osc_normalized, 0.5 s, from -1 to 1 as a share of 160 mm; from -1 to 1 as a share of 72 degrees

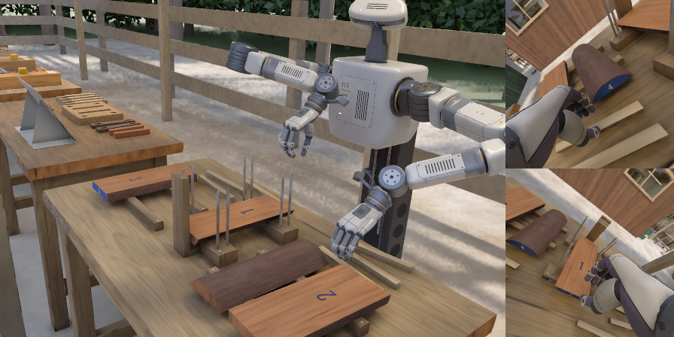R 392 25 236, 6 5 -100, 99 -9 6, 27, tips 15 26 125, 21 68 126, 4 68 126, -12 68 122, -27 71 109. L 466 314 60, 8 -7 -99, -100 5 -8, 27, tips 15 -26 124, 21 -67 125, 4 -68 125, -12 -69 121, -27 -71 109. Base. Camera 1307 1022 688, -56 -75 -35, -81 59 3

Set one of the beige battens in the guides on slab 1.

[0.000, 0.000, 0.000, 0.000, 0.000, 0.000, 0.43, 0.000, 0.000, 0.000, 0.000, 0.000, 0.000, 0.000, 0.000, 0.000, 0.000, 0.000, 0.000, 0.000, 0.000, 0.000, -0.007, 0.011, -0.027, 0.005, -0.008, -0.017, 0.43, 0.000, 0.000, 0.000, 0.000, 0.000, 0.000, 0.000, 0.000, 0.000, 0.000, 0.000, 0.000, 0.000, 0.000, 0.000, 0.000, 0.000, 0.000]
